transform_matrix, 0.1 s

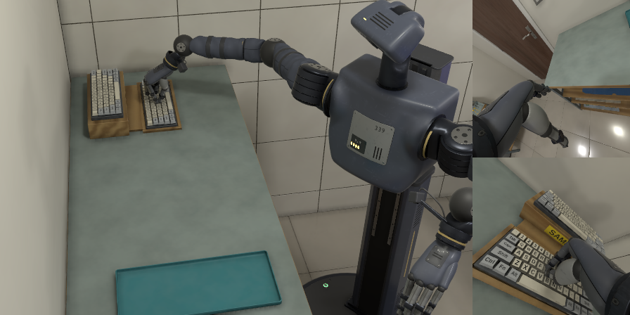R 131 -832 39, 0 0 -100, 80 -60 0, 0, tips 14 39 124, 17 49 125, 6 43 72, -9 40 64, -21 39 58. L 460 352 222, 0 0 -100, -100 0 0, 96, tips 15 12 123, 21 -106 124, 4 -106 125, -13 -107 122, -28 -104 102. Base. Camera 1397 694 1284, -59 -54 -61, -68 74 1
right matrix: 0.603 0.798 0.000 0.131 0.798 -0.603 -0.003 -0.832 -0.002 0.002 -1.000 0.039; gripper: 0.000; thumb: 0.014 0.039 0.124; index: 0.017 0.049 0.125; middle: 0.006 0.043 0.072; ring: -0.009 0.040 0.064; little: -0.021 0.039 0.058
left matrix: 0.000 -1.000 -0.001 0.460 -1.000 0.000 -0.001 0.352 0.001 0.001 -1.000 0.222; gripper: 0.096; thumb: 0.015 0.012 0.123; index: 0.021 -0.106 0.124; middle: 0.004 -0.106 0.125; ring: -0.013 -0.107 0.122; little: -0.028 -0.104 0.102
base: 0.000 0.000 0.000

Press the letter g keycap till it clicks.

right matrix: 0.602 0.799 0.002 0.138 0.799 -0.602 -0.001 -0.822 0.000 0.002 -1.000 0.046; thumb: 0.015 0.041 0.124; ring: -0.010 0.040 0.064; little: -0.021 0.039 0.059
left matrix: 0.000 -1.000 0.000 0.460 -1.000 0.000 0.000 0.350 0.000 0.000 -1.000 0.223
